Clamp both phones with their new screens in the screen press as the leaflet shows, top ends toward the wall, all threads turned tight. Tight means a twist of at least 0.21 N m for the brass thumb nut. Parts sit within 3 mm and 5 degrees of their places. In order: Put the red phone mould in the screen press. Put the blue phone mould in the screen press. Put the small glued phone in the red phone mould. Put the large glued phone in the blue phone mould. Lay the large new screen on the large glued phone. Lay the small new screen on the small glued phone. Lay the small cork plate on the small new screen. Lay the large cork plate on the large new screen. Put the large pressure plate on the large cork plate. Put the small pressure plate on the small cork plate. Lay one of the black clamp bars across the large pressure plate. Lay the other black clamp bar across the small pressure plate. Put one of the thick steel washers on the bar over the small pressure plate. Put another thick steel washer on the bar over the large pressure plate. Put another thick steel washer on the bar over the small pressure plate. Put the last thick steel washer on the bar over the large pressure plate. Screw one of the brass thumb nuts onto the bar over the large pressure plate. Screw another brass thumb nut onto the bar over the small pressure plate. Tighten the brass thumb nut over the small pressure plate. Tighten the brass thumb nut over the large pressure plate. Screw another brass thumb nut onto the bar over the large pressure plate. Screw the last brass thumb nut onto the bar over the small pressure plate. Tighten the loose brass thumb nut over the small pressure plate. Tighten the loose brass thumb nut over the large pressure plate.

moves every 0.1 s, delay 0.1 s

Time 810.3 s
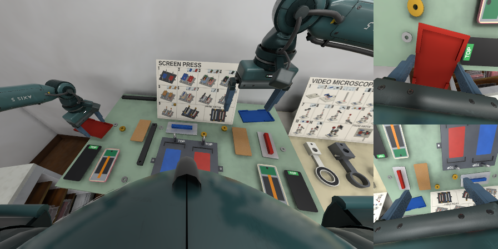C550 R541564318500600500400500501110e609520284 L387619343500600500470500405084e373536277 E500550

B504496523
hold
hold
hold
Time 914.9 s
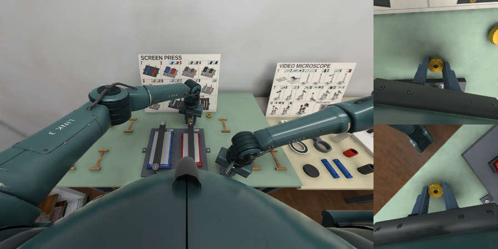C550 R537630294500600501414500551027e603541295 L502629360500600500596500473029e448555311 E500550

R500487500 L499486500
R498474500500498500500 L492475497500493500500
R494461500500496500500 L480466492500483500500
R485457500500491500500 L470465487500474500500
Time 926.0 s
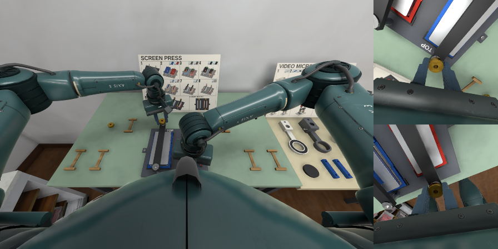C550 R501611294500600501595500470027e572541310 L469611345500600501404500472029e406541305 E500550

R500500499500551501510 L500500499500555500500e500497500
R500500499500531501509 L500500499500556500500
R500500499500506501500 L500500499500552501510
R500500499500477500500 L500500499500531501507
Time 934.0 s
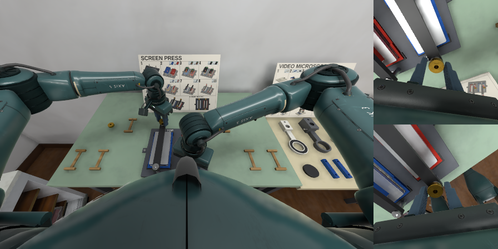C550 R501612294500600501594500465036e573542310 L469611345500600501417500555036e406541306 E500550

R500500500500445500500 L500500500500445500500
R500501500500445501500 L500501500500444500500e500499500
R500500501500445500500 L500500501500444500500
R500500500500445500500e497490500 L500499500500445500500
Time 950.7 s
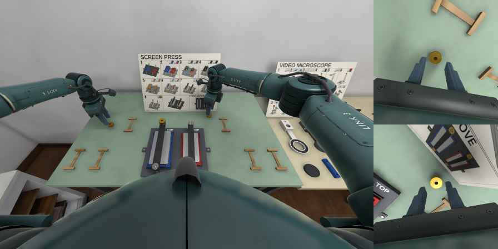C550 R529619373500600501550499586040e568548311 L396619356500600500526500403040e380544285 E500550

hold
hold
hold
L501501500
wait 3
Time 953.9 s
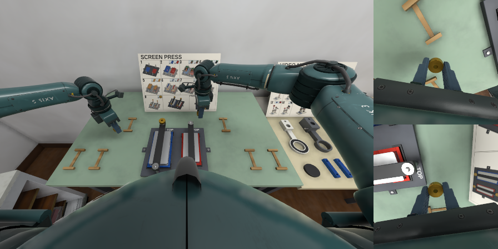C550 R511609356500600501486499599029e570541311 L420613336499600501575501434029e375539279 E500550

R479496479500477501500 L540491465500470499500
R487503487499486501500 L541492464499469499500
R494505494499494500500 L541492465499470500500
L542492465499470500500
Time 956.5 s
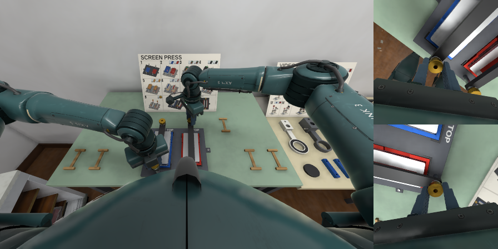C550 R502609346500600501462499592028e567541312 L468609294500600501592500538029e394542299 E500550

R500502500500552500500 L500501500500553500500
R500502500500552500500 L500501500500552500500e503491502
R500502501500552500500 L500501500500553500500
R500502501500552500500 L500501500500553500500
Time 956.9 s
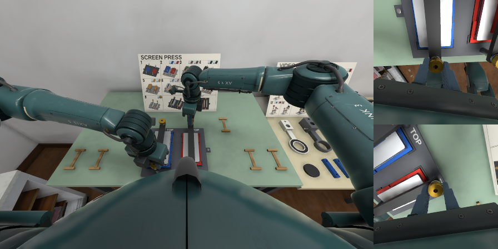C550 R502609346500600500535500594028e567541312 L468609294500600501593500463027e395539299 E500550

R501502501501552500500 L500501500500553501500
R501502501501552500500e502496500 L500501500500553501500e504493503
R501502501500553500500 L499501500500553500500
R501502501500552500500 L499501500500553500500
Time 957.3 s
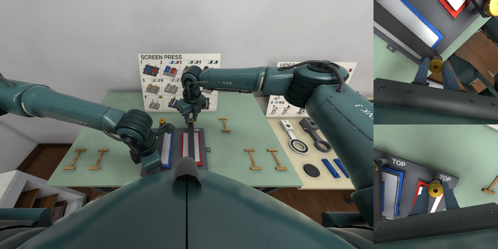C550 R502609346500600501590500544028e567541312 L468609294500600501539501408027e396536300 E500550

R501502502500552500500 L499501500500553501500e504492502
R501502502500552500500 L499501500500553501500
R502502502500552500500 L499501500500553500500
R502502502500552500500 L499501500500553500500
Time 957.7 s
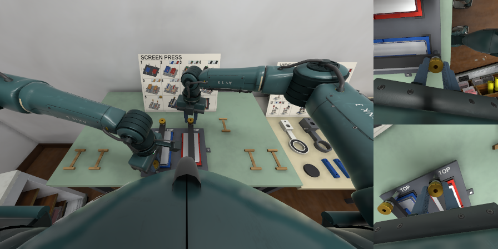C550 R501609346499600500595501469028e567540312 L468610294500600501462501408027e396533300 E500550

R502502501500553500500 L499501500500553501500e505492502
R502502501500552499500 L500501501500553501500
R502502501500552499500 L500501501500553500500
R503502501500552500500 L499501501500553500500
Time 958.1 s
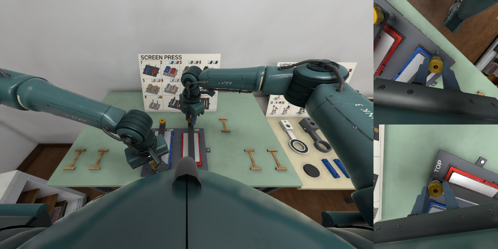C550 R501610346499600500548501412028e567541312 L468610294500600501407500462027e397531301 E500550

R503502501500548500510 L499501501500553500500e503493500
R503502501500530499507 L500501501500553500500
R502501500500506499500 L500501501500552500500
R499500500500477500500 L500501501500553500500e505493502
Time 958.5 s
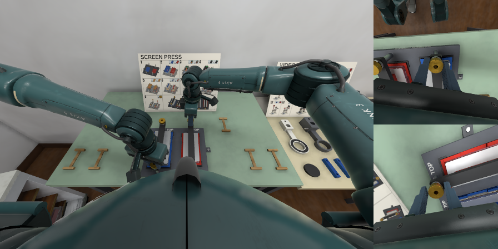C550 R502609346500600501487501401035e567541312 L468609294500600501408500539027e398528301 E500550

R499500500500456500500 L500501501500553500500
R500500500500447500500 L500501501500553500500
R500501500500445500500 L500501501500549500510
R500500500500445500500 L500501501500529500509
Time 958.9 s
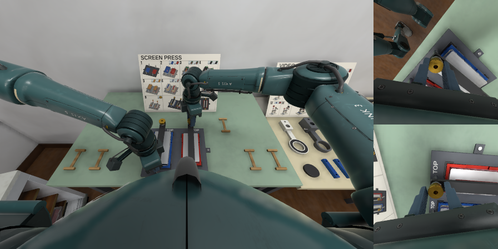C550 R502610346500600501539501408035e567541312 L468610294500600500463500593027e399526301 E500550

R500500500500444500500 L500501500500505500500
R500500500500444500500 L500500500500477500500e501499500
R500500500500445500500 L500500500501456500500
R500500500500445500500 L500500500501447500500
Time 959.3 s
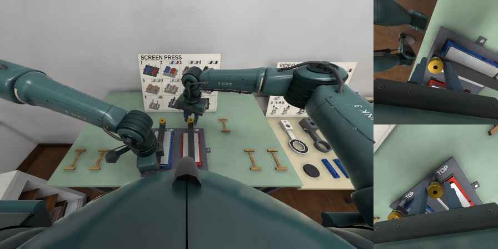C550 R502610346499600501594501466035e568542312 L468610294500600500473500596036e400525301 E500550

R500500500500445500500 L500500500500445500500
R500500500501445500500 L500500500500444500500
R500500500501445500500 L500500500500445500500e497506499
R500500500500445500500e500497500 L500500500500445500500
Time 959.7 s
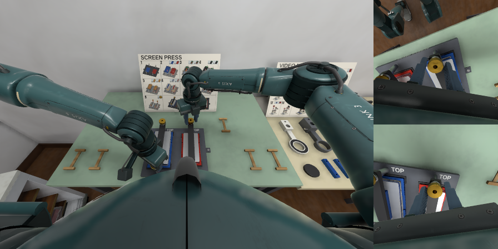C550 R502610346500600501589500546035e568542312 L468610294500600501412499547036e399529301 E500550

R500500500500445500500 L500500500500445500500
R500500500500444500500 L500500500500444500500
R500501500500445499500 L500500500500445500500e497506499
R500500501500445500500 L500500500501445500500
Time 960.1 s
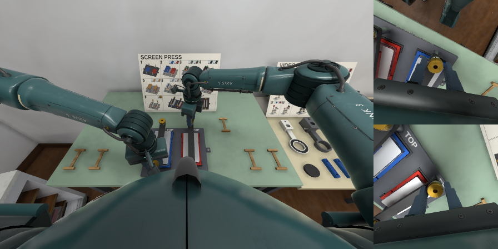C550 R502610346499600501527499596035e568541312 L468610294499600501405500467036e397531301 E500550

R500500500500445500500 L500500500501445500500e497506499
R500500500500445500500 L500500500500445499500
R500500500500444500500 L500500500500445499500e497505498
R500499500500445500500 L500500500500445500500
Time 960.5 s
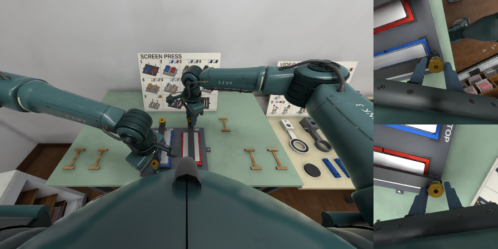C550 R502609346500600501447499585035e567541312 L468609294500600501460501408036e396533300 E500550

R500500500500445500500e499496500 L501500500500444500500
R500500500500445500500 L500500500500444500500
R500501500500444500500 L500501500500445500500
R500501500500445500500 L500501500500445500500
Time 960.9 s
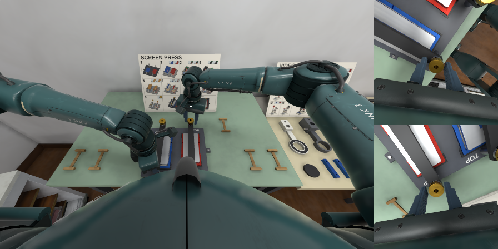C550 R502610346499600501402499519035e567541312 L468610294500600501540501408036e396537300 E500550

R500500500500449500500 L500500500500449500500
R500500500500468500500 L500500499500468500500e501502500
R500500500500488500500 L500500500500488500500
hold
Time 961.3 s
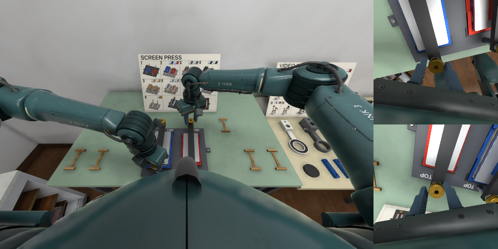C550 R502610346499600500412500453035e567542312 L468610294500600501589500454036e395539299 E500550

L500500500
R500500500500501500485 L500500500500497500500
R500500500500502500500 L500500500500478500500
R500500500500506500500 L500500500500457500500
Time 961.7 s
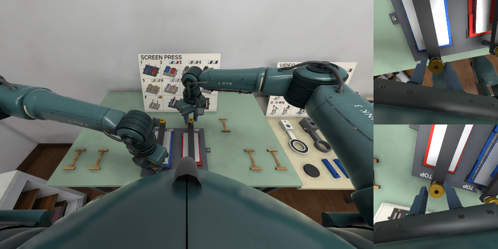C550 R502610346499600500413500451035e567541312 L468610294500600501591500458036e395539299 E500550

R501500501500525499500 L500500500500448500500
R501500501500545499500 L500500500500446500500e500505499
R501500501500554500500 L500500500500445500500
R501500501501556500500 L500500500500446500500
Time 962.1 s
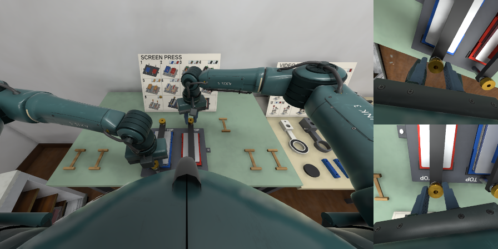C550 R502610346500600500401500485029e567542312 L468610294500600501596500527036e394542299 E500550

R502500501500556499500 L500500500500445500500
R502500501500556500500 L500501500500449500484e500505499
R502500501500556500500 L500500500500469500500
R502500501500556499500 L501500500500495500500
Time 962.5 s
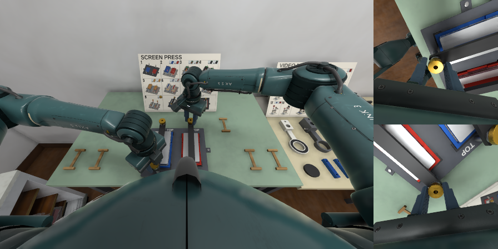C550 R502610346499600501428499570029e568542312 L468610294500600501543499590029e394545298 E500550

R502500501500556499500e500496500 L501500500500523500500
R502500501500556500500 L500500500500545500500
R502500501500556500500 L500500500500554500500e502493501
R502500500500556500500 L500500500500555501492
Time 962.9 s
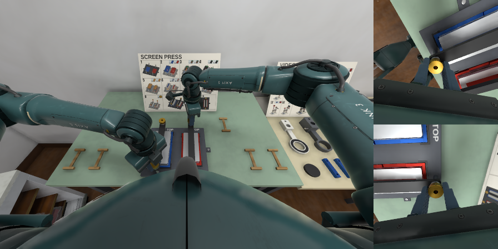C550 R502609346499600501492499600029e567541312 L468609294500600501569499573027e394544298 E500550

R502500500500556499500 L500500500500555500500
R502500500500556499500 L500500500500555500500e503491502
R502500500500556500500 L500500499500555500500
R502500500500556500500 L500500499500555500500
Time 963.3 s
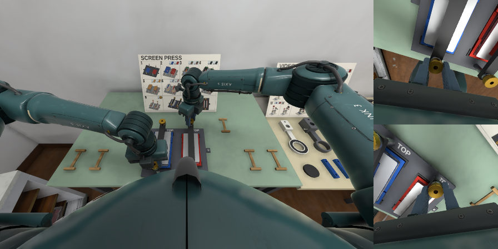C550 R502610346499600501568500573029e567541312 L468611294500600501600500499027e395541299 E500550

R502500500499556500500 L500500499500556500500
R502500500499556500500 L499500500500556500500e502492502
R502500500500556500500 L499500500500555500500
R502500500500557500500 L499500500500556500500
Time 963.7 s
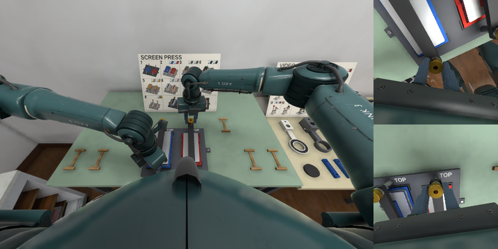C550 R502610346499600501600501500029e567541312 L468611294500600501568500426027e395538299 E500550

R502500500499556500500 L499500500500555500500e502490501
R502500500499555500500 L499500500500555500500
R501500500500556500500 L499500500500555500500
R501500500500557499500 L499500500500556500500
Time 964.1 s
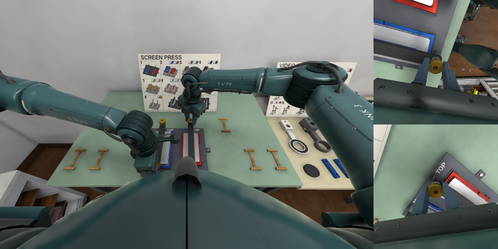C550 R502610346499600501568501427029e567541312 L468610294500600501492501400027e396534300 E500550

R501500500500556500500e498497501 L499500501500556500500
R501500500500552500510 L499500501500555500500
R501500500500532500507 L499500501500555500500e504490501
R501500500500506500500 L499500501500555500500
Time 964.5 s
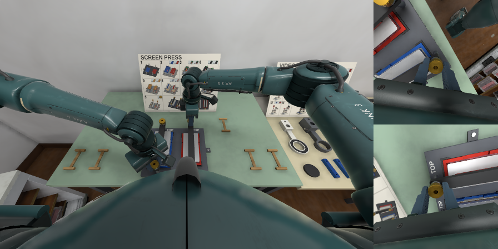C550 R502610346500600501493501400031e567541312 L468610293500600501421500439027e397533301 E500550

R500500500500477500500 L499500501500556500500
R500500500500455500500 L499500501500555500500
R500500500500446500500 L500500501500555500500e503492501
R500501500500445499500 L500500501500555500500
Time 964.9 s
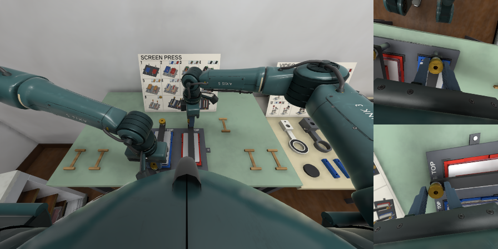C550 R502610346499600501528501404036e568541312 L468611293500600501404500526027e399528301 E500550

R499501500500445499500 L500500501500555500500
R499500500500445500500 L500500501500556500500
R500500500500445500500 L500500501500555500500e502492500
R501500500500444500500 L500500501500552500510
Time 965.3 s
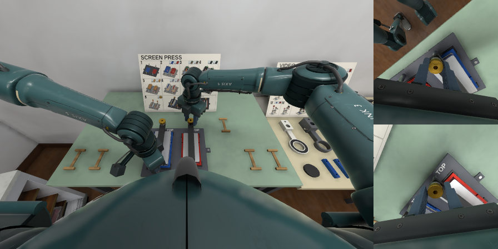C550 R502610346500600501584501446036e567541312 L468611293500600501444499583027e399527301 E500550

R500500501500445500500 L500500501500531500509
R500500501500445500500 L500500500500505500500
R500500500500444500500 L500500500500477500500
R500500500500444500500 L500500500500456500500
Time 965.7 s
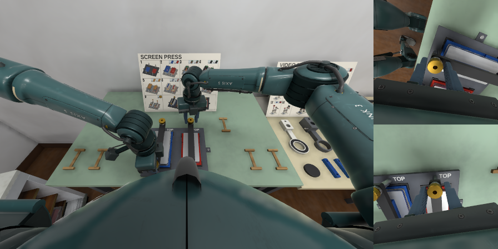C550 R502610346500600501597500525036e567541312 L468610294500600501487499599036e400525301 E500550

R500500500500445500500e499497500 L500500500500447500500e498504500
R500500500500445500500 L500500500500445500500
R500499500500445500500 L500500500500445500500
R500501500500445500500 L500500500500444500500
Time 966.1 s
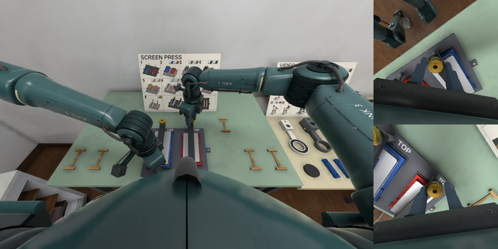C550 R502610346500600501537500593036e567541312 L468610294500600501418499558036e399528301 E500550

R500500500500445500500 L500500500500445500500e497506499
R500500500500448500500 L500500500500449500500
R500499500500467500500 L500500500500467500500
R500500500500488500500
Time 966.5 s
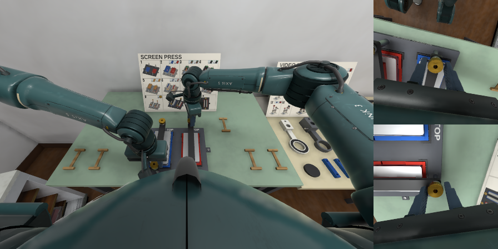C550 R502610346500600500469499595036e567541312 L468610294500600501400500492036e398530301 E500550

L500500500500498500500
hold
R500500500
R500500500500497500500 L500500500500497500500
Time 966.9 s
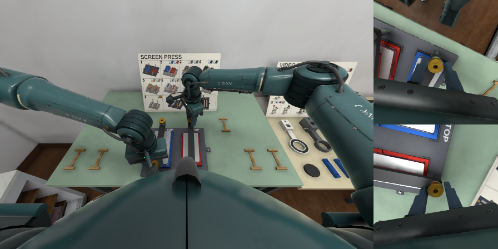C550 R502610346500600501459499591036e567541312 L468610294500600501402500481036e398530301 E500550

R500500500500478500500 L500500500500478500500e499500500
R500500500500457500500 L500500500500457500500
R500500500500447500500 L500500500501447500500
R500500500500445500500 L500500500501445500500e497507499
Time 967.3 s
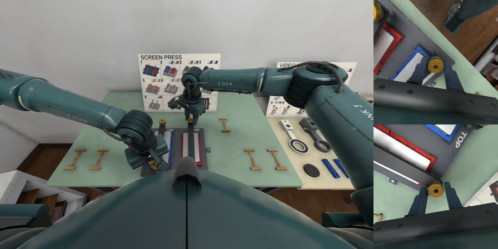C550 R502610346500600500418499558036e567542312 L468610294500600501425500434036e397532300 E500550

R500500500500445500500 L500500499500446500500
R500499500500444500500 L500500499500445500500e497506499
R500499500500445500500e500497500 L500500500500445500500
R500500500500444500500 L500500500500444500500
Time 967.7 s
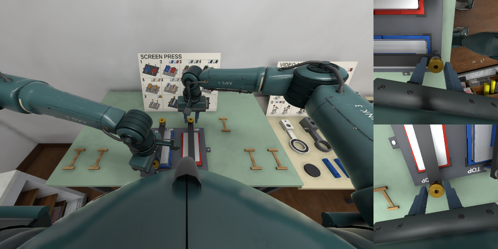C550 R502609346500600500401500489036e567541312 L468609294500600501487501401036e396533300 E500550

R499500500500445500500 L500500500500445500500
R500501500500449500485 L500501500500445500500
R500500500500469500500 L500500501500446500500e499505500
R500500500500495500500 L500500500501446500500
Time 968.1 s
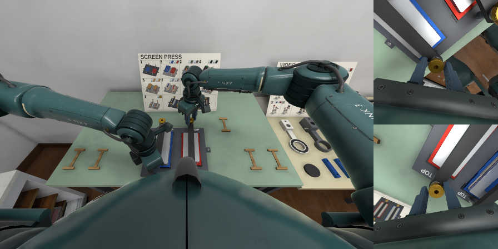C550 R502610346499600500435500424030e567541312 L468610294500600500564500423036e395537299 E500550

R501500501501523500500 L500500500501445500500
R501500501500544500500 L500500500500444500500e499506499
R501500501500554500500 L501500500500445500500
R501500501500556499500 L501500500500446500500
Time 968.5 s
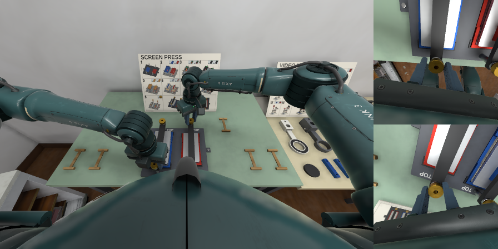C550 R502610346499600500410499456029e568541312 L468610294500600501600500494036e395540299 E500550

R501500501500556500500 L500500500500446500500
R501500501500556500500 L499500500500445500500e498506498
R502500501500556500500 L500500500500445500500
R502500501500557500500 L501500500500449500484
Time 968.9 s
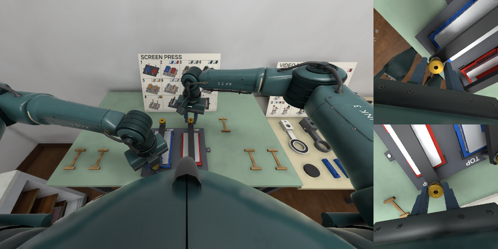C550 R502610346499600501406499535029e567542312 L468610294500600501573499568036e394544298 E500550

R502500501500557500500 L500501500500469500500
R502500501500556500500e501497500 L500500500500494500500
R502500501500556500500 L500500500500523500500e500494501
R502500501500556499500 L501500500500544500500
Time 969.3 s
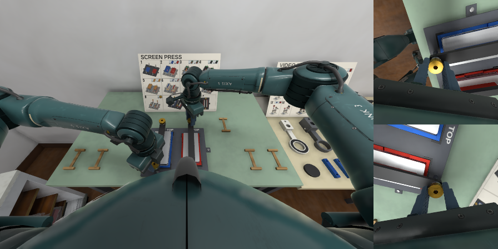C550 R502610346499600501462499593029e567541312 L468610294500600501548499588027e394546298 E500550

R502500501500556499500 L500500500500554500492
R502500500500556500500 L500500500500556500500e502490502
R502500500500556500500 L500500499500555500500
R502500500500556500500 L500500499500555500500
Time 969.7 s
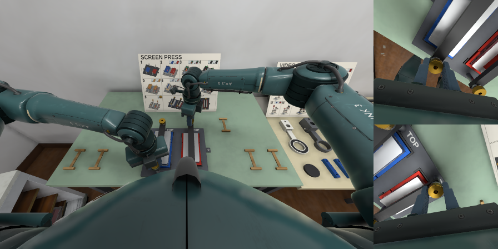C550 R502610346499600501542499591029e567541312 L468610294500600501596500528027e394542299 E500550

R502500500499557500500 L500500499500556500500
R502500500499556500500 L500500499500555500500e503491502
R502500500500556500500 L499500499500555500500
R502500500500556500500 L499500499500555500500
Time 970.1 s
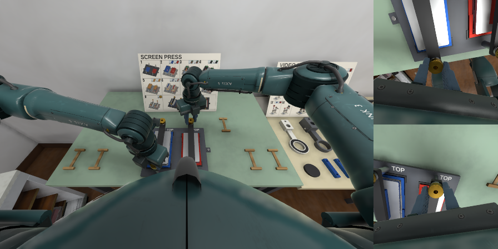C550 R502610346499600501595500531029e567541312 L468610294500600501586500449027e395539299 E500550

R502500500499557500500 L499500500500556501500
R502500500499556500500e499497500 L499500500500555501500e504490502
R502500500500556500500 L499500500500555500500
R501500500500557500500 L499500500500556500500
